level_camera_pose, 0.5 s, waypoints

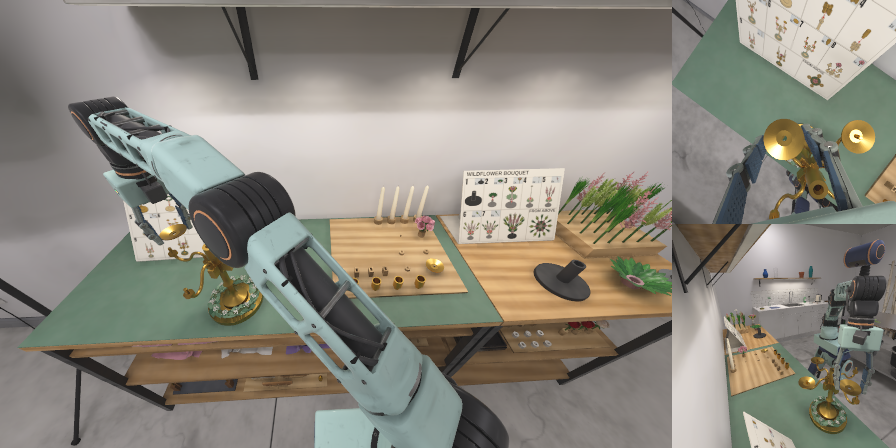R -431 388 441, -13 98 11, 59 -1 81, 62. Base. Camera 677, 0 64 77, 100 0 0
R392597360487598511559499581062 B500500500

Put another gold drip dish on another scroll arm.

R391597360486598511559499581053
